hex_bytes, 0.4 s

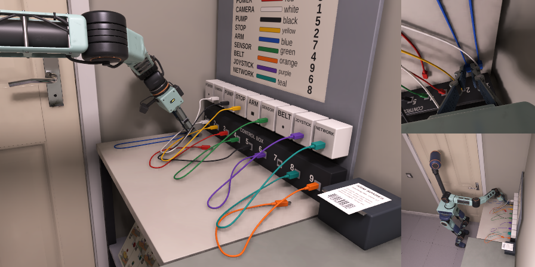R -27 380 1119, 51 82 26, -45 0 89, 15. Base. Camera 405, 0 33 94, 100 -1 0

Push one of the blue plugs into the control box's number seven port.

6D680565E800800800FFF800800800
